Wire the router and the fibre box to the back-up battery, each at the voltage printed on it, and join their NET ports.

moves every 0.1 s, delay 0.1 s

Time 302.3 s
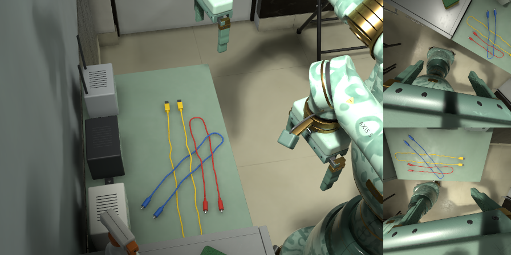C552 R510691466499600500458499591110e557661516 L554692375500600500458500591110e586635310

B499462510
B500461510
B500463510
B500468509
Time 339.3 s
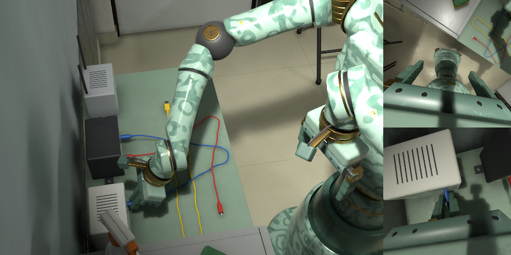C552 R461771397452588492483500599011e513692460 L560692368500600499454500589110e598637307

R500499500
R501499500
R501499500
hold
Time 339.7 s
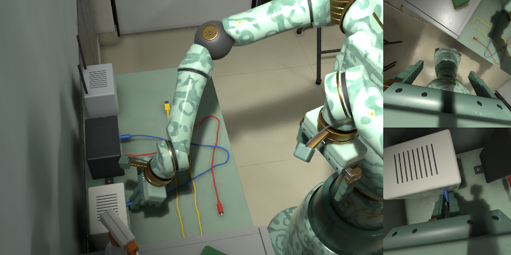C552 R461771397451587492483500599011e513692461 L560692368500600500454500589110e598637307

hold
R501499500500500500514
hold
hold
hold
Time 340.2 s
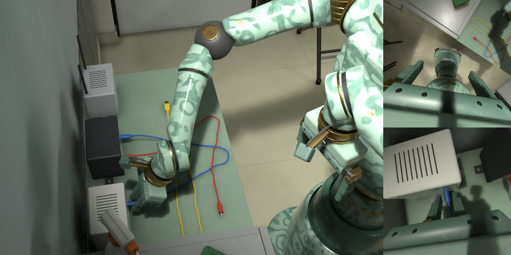C552 R462771397451587492483500599025e513692461 L560692368500600500454500589110e598637307

Re501505502
R501500500e505515506
Re508524508
Re511526507
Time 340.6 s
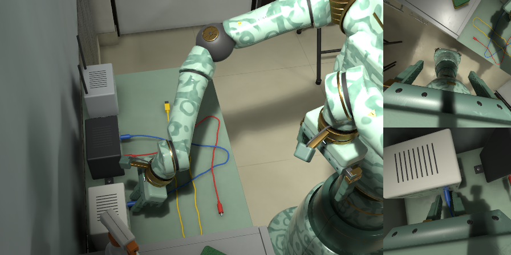C552 R462771397451587492483500599025e514695462 L560692368500600500454500589110e598637307

Re512527505
Re514526503
R501500499e515527501
Re516525499
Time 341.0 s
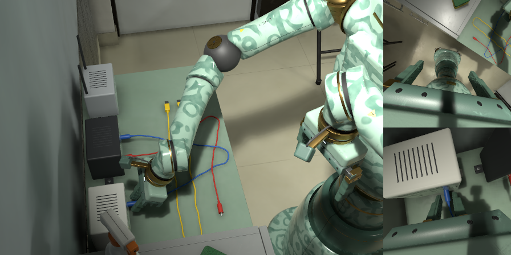C552 R462771397451587492483500599025e519706464 L560692368500600500454500589110e598637307

Re517525497
Re519524494
Re520523492
R500499500e520521490
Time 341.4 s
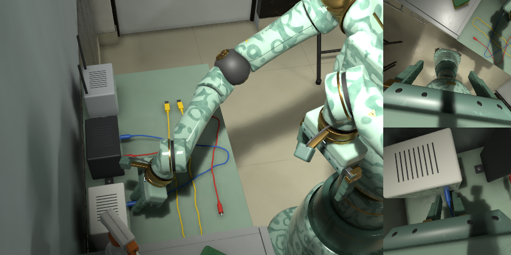C552 R462771397451587492483500599025e526716463 L560692368500600500454500589110e598637307

Re521520488
Re522518485
Re522516483
Re522514481
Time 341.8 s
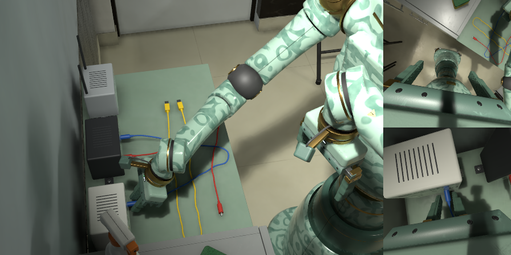C552 R461771397451587492483500599025e534724458 L560692368500600500454500589110e598637307

Re522512480
R500498499e521509479
R503493500e516506486
R506487502e511505495
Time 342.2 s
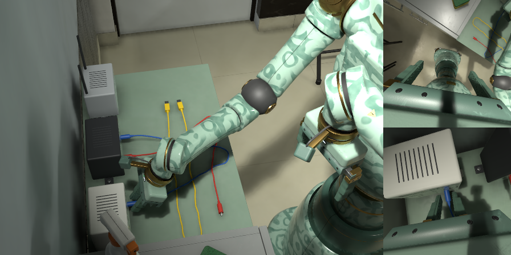C552 R462771397451587492483500599025e543729449 L560692368500600500454500589110e598637307

R508483507500503500500
R509483513500506500500
R508488520500511500500
R506494526500515500500
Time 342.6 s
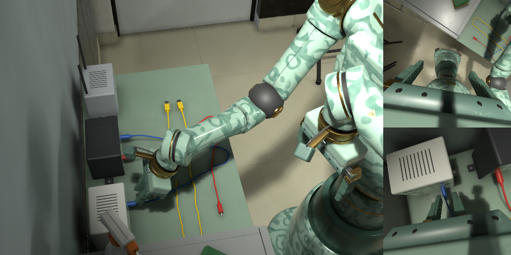C552 R465764401450587494489500599025e547731448 L560692368500600500454500589110e598637307

R505499531500518500500
R505501533500519500500
R505501534500519500500
R505501534501519500500
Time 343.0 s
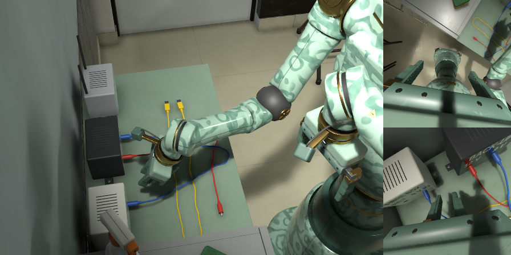C552 R467764414451587507514501599025e552735449 L560692368500600500454500589110e598637307

R505501534501519500500
R505501534501519500500
R505500534501519500500e506503502
R506501534501519500500
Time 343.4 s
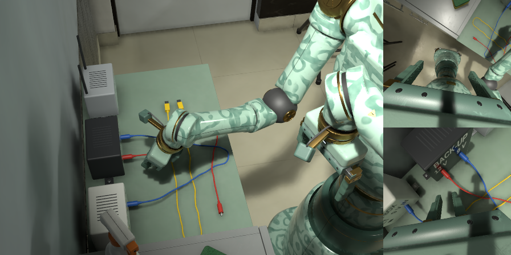C552 R469765428454587520540500592025e557737449 L560692368500600500454500589110e598637307

R506501535500520500500
R506501533500519500500
R506501534501519500500
R507501533501519500500
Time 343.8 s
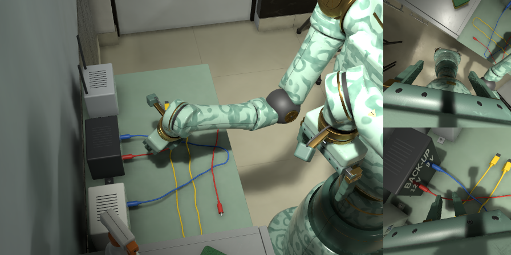C552 R472765442462587531564500577025e559737449 L560692368500600500454500589110e598637307

R507501533500519500500
R507501533500519500500
R507501534501519500500e497499502
R507500533501519500500
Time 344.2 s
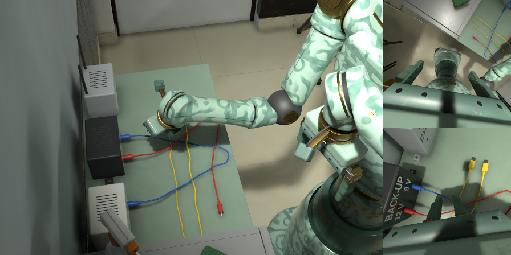C552 R475766456472587541582500557025e560738448 L560692368500600500454500589110e598637307

R507500533501519500500
R507501532500519500500
R506501531500519500500
R506500530501518500500
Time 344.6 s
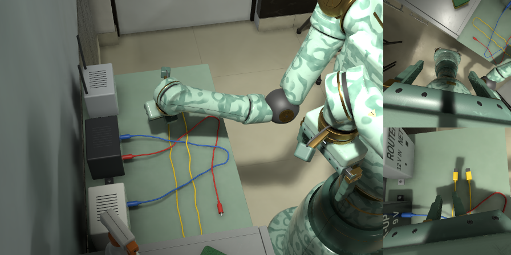C552 R478766469484587547595500532025e558737448 L560692368500600500454500589110e598637307

R506500525501514500500
R504500519500511500500
R502500510500506500500
hold
